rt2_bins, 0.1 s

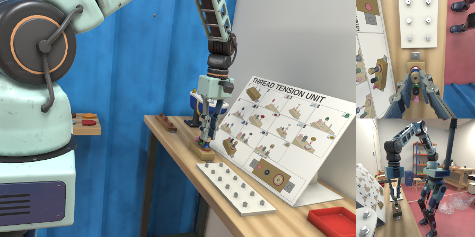R 516 347 85, 1 1 -100, -97 -24 -1, 19. Base. Camera 84 -463 372, 36 90 -27, 93 -33 12

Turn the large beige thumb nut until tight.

0 128 128 128 129 128 85 227 128 128 128
